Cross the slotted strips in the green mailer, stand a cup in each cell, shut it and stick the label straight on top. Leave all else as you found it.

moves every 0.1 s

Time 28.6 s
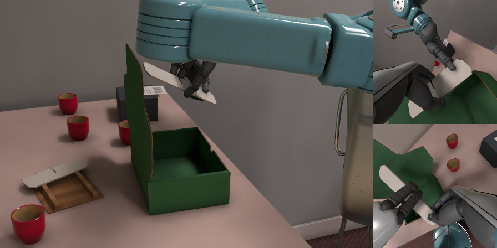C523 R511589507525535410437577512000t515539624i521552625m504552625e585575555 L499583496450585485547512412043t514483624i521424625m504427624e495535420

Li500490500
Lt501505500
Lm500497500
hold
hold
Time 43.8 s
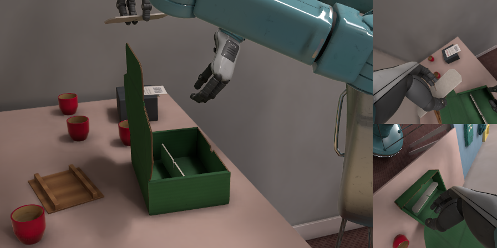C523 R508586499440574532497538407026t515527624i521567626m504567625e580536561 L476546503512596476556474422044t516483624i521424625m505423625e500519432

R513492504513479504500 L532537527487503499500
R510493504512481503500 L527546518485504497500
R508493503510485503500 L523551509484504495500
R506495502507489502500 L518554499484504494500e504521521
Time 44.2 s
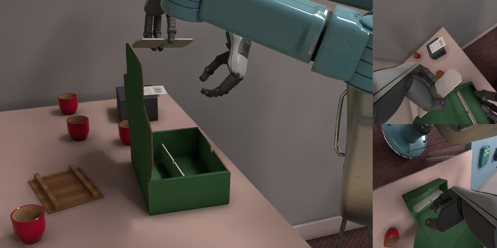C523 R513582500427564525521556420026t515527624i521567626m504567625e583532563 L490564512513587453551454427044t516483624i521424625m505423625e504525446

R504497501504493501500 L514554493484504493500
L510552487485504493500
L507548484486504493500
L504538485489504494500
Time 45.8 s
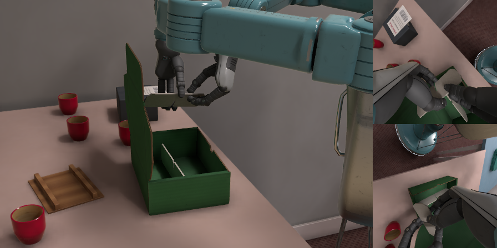C523 R505590502424559526523563426007t515536625i521556626m504559625e580536560 L495593503519568429536428441044t515483624i521423625m504423625e504540452

R494505502t500505500i500493499m500495500
Rt500505500m500495500
R499500500t500500499i500500499m500495500
Rt500504498i500497499m500499499
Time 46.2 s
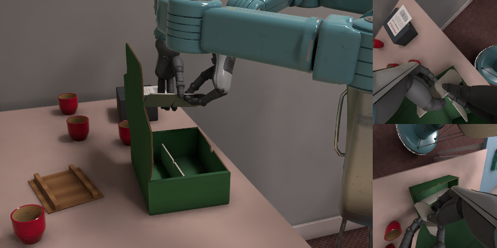C523 R504591503424559526523563426001t515537625i521553625m504553626e579537559 L495593503519568429536428441044t514483624i521423626m503423625e504540452

Rt501512496i499492497m500498498
Rt502519493i499488495m500497497
Rt502520492i499486494m500495497
Lt501493499i500505499m500503499
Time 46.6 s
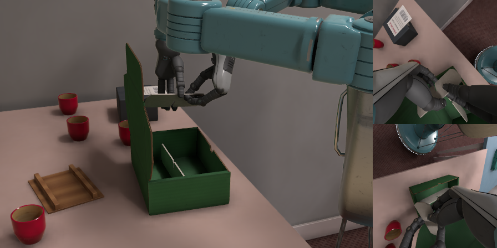C523 R504591503424559526523563426000t516540624i522552625m504553624e579537559 L495593503519568429536428441045t514483624i521423626m503423625e504540452

Rm500496498 Lt500497500i500502500m500501500
Lt500501500i500499500m500499500
R500501500 Li500499500m500499500
Lt500501500i500498500m500498500
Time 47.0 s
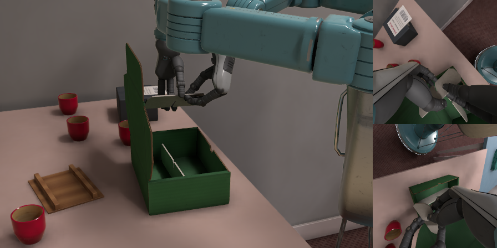C523 R504591503424559526523563426000t516540624i524551625m504553624e579537559 L495593503519568429536428441048t515485624i521422626m503422625e504540452

Lt500502500i500498500m500498500
Lt500506500i500494500m500494500
Lt500507500i500493500m500494500
Lt500505500i500495500m501496500
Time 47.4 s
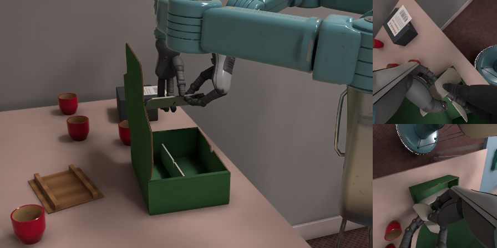C523 R504591503424559526523563426000t516540624i524551625m504554625e579537559 L495593503519568429536428441060t515490624i521415626m503416625e504540452

hold
hold
L500499501
L499498502
L498495505
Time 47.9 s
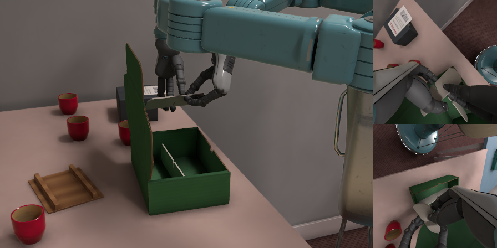C523 R504591503424559526523563426000t516540624i524551625m504554625e579537559 L495592504520568429536428441062t515492624i521414626m504415625e505540453

L496491507
L495486506502501501500
Rt502519493i496486494m501494498 L493482501505501502500
R500500497498500499500 L493479487511502503500e483484466
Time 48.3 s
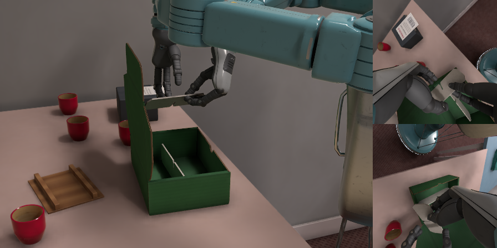C523 R504591503424559526523562425000t515539624i524551625m504554625e579537559 L493586505517571432537431437062t515492624i521414626m504415625e505537454

R500502493495500497500 L494480472516504503500
R499504487490501494500 L497484461520505504500
R499506481486501491500 L500491459521504505500
R499506478483501489500 L503498459522504505500
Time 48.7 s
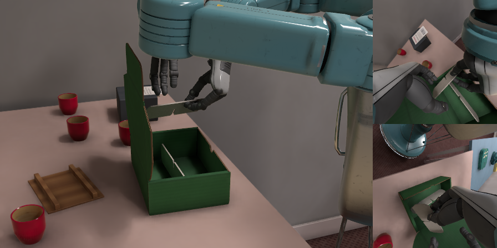C523 R504593496431570516528547416000t515539624i523551625m505554625e578541558 L491581491508589455536455418062t515492624i521414626m504415625e495534425

R499508475480501487500 L506505460521505504500
R499509474479501486500e493523490 L508512463519505504500
R499509475479501487500t503519492 L509515469516504503500
R499507477482501489500 L508513478512503502500
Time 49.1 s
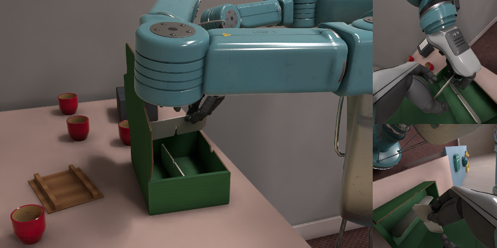C523 R504597486444583497533519407000t515539624i523551625m505554625e575550554 L494586479500597477533479408062t515492624i521414626m504415625e496541395

R499506481485501491500 L506509486508502501500
R499505487490501494500 L503505493
R500504493494500496500 L501502498501500500500
R500502497497500498500 L500501500
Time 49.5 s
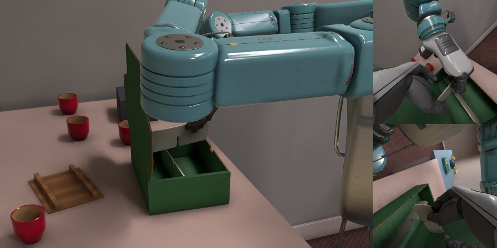C523 R504599479453587483533499406000t516539624i523551625m505554625e574557550 L495588475499599485532486406062t515492624i521414626m504415625e499543387

hold
hold
hold
R499502500498503500500t504519492i496486493m500494496 L501502500t501494500i500504500m500505500
R499504500495506500500 L501504500
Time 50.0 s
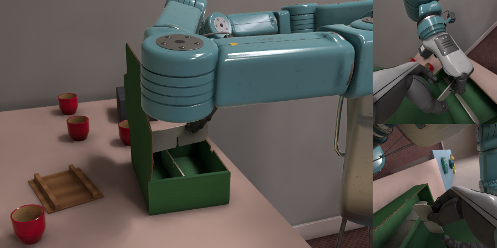C523 R504599479453586483531498405000t515539624i522551625m505554625e574558550 L495588475499599485532486406060t515491624i521415626m504416625e499543387

R498506499493507501500 L502506500t500494500m500505500
R498507499492507501500i502488495m500496499 L502508501t500496500i500504500m500505500
R498510498495505500500 L501511500t500496500i500504500m500505500e500500501
R499512499 L500514500t500496500i500505500m500505500
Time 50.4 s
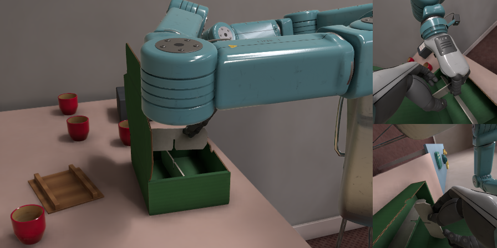C523 R503602479450584479522489403000t515540624i520552625m505553625e577563552 L496592475499599485532486406047t515484624i521420626m504423625e499544387

R499512499i500486494m500495498 L500515500t500496500i500505500m500505500
R499511500 L500514500t500496500i500506500m500505500
R500510501 L500512500t500496500i500506500m500505500
R500509501i497485493m500494497e502502499 L500511500t500496500i500506500m500505500
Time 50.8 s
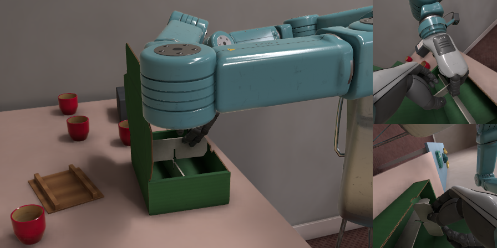C523 R503607479451584479522489403000t516540624i523551625m505554625e577566551 L496598475499599485532486406036t515480624i521427626m504429625e499546387

R500508500e501501499 L500510500t500496500i500507500m500505500
R500506499 L500509500t500496500i500507500m500505500
R500506500i493486493 L500507500t500496500i500507500m500505500
R500504500 L500505500t500496500i500507500m500505500
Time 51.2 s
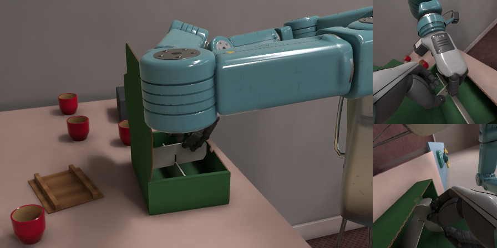C523 R503609478451584479522489403000t517538624i527549624m505554625e577567551 L496601475499599485532486406026t515476624i521434626m504435625e499547387

R501504500i495487493 L500505500t500496500i500507499m500505500
R500504500i501489495m500496497 L500505500t500495500i500507499m500505500
R500504501 L500506500t500495500i500506500m500505500
R500505500 L500508500t500495500i500504500m500505500
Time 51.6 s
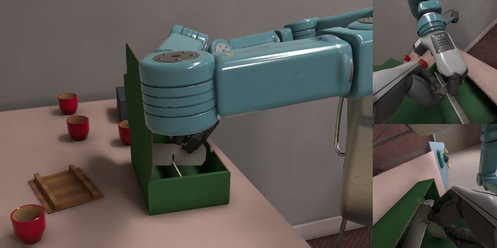C523 R503611479451584479522489403000t515539624i519551625m505552624e577568550 L496603475499599485532486406014t516471624i521443625m504441625e499548387

R500507500i500487494 L500509500t499495500i500505500m500505500
R500507500 L500509500t499495500i500505500m500505500
R500505500 L500507500t500495500m500505500
Rt504519493i498486494 Lt500495500
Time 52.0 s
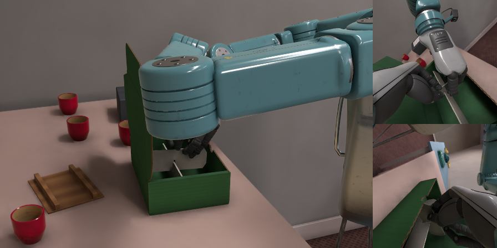C523 R503614479451584479522489403000t516539624i522551625m505553624e578569550 L496607475499599485532486406001t515464625i521448626m504448625e499550387

Lt500495500
Lt500495500
Ri496485493m500495498 Lt500497499i500502499m500501499
Lt501492497i499506498m500503499
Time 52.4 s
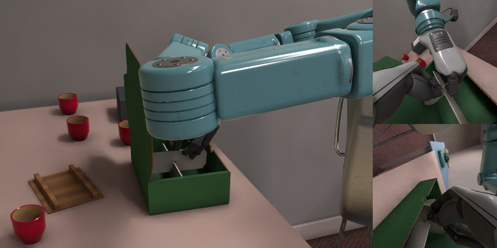C523 R503614479451584479522489403000t516539624i524550625m505554624e578569550 L496607475499599485532486406000t515460625i521449626m504450625e499550387

Li499505498
Lt500496499i500503499m500501500
hold
R500500499499502500500 L499501499500501500500t501496499
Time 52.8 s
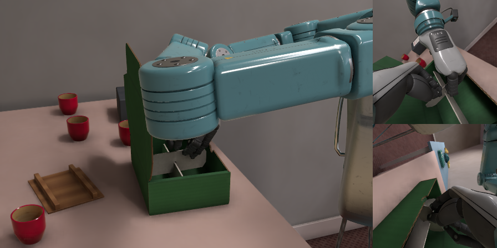C523 R503614479451584479522489403000t516539624i525549625m505554625e578569550 L496607475499599485532486406000t514460625i521451625m504451625e499550387

R499500498499505499500 L498502499500503501500t501497499i500501500
R499501498499506499500 L498504499500503501500i500500499
R499502498499506499500 L498505499500503500500
R500503499499505499500 L498506499t501496499
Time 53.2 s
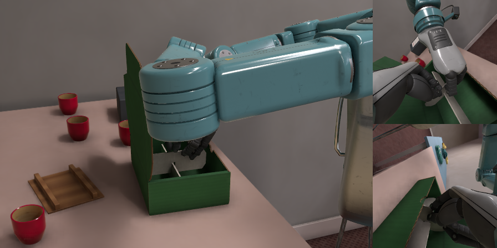C523 R503614478450585482514487402000t516539624i525549625m505554625e578569551 L495609475498599485528486405000t515460624i522450625m504451625e499550387

R500504499 L499508499500501500500
R500505500 L500509500i499503500
R500505500t505520492m500494497 L500511499
R500505500 L499513498499500500500
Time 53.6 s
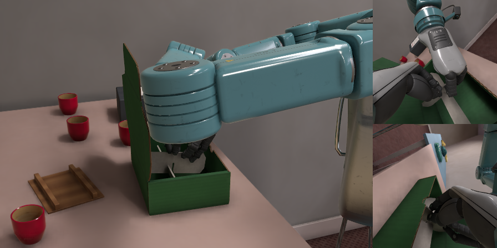C523 R503616478450585483512487402000t516539624i525549625m505554624e579570550 L495610475497599486527487405000t514460625i521452625m504451625e499551387

R500505500 L499515498t501496498i500499500
R500505500 L499516497t501496498
R500504501 L499511500
R500503500 L500506500
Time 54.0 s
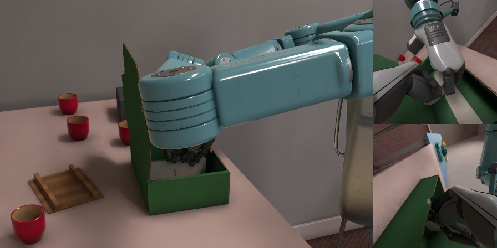C523 R503618478450585483512487402000t517539624i525549625m504554625e579571550 L495615475497599485527486405000t514462624i521453625m504452625e499553387

R500504500 L500505500i501498500
R499504500 L500505500
R499503500 L500506499
L500507499i501496501
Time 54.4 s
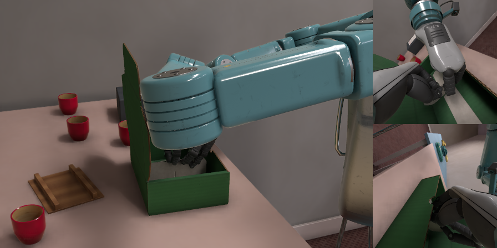C523 R503619478450585483512487402000t516539624i525549625m504554625e579572550 L495616475497599485527487405000t514463624i521454624m504453623e499553387

R499503500 Li501496501
L500507499t501495498i501495501
Li501495501
Lt501495498
Rt506521491
Lt500495499i501494502
Lt500496499
hold
L500506498
L500503498
R499502500 L500499498
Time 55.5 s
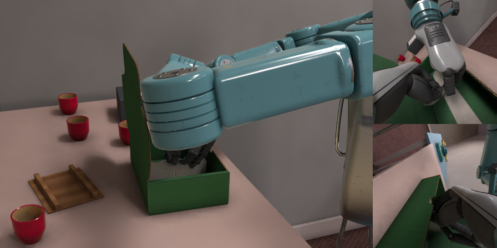C523 R503619478450585483512487402000t516539624i525549625m504554625e579572549 L495616475497599485527487405000t513463624i521455624m505453623e499553387

R499501500 L500495499501500500500i501494501
R500501500 L500493501504500500500i501495501
L500493502509500501500i501496500
R500501500 L500495502512500502500i501497500
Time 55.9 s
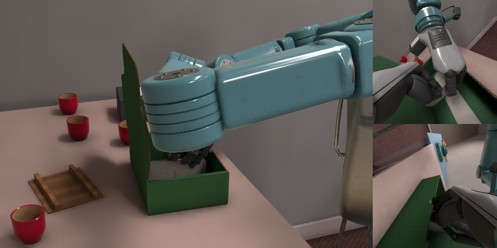C523 R503619478450585483512487402000t517539624i525549625m504554625e579572550 L495614475496600491527493404000t513462624i522452625m504451625e500553384

Li501497500
L500500500503500500500t501497499i500497500
Li500497500
Li500497500
